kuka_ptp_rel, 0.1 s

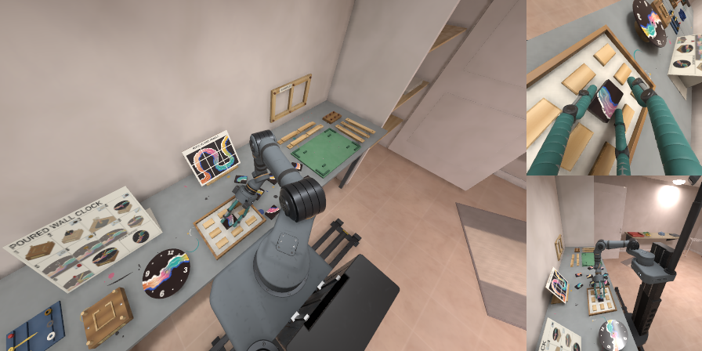R joints 63 -45 89 92 -91 -57 104, 435 -19 42, 1 75 -66, 2 66 75, 70. Torso joints 973. Base. Head -41 52. Camera -3 119 950, 47 -41 -78, -65 -76 0

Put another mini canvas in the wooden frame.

PTP_REL {A1 0.28, A2 0.59, A3 -0.99, A4 0.47, A5 -1.23, A6 -0.19, A7 0.69}
GRIP(62.1)
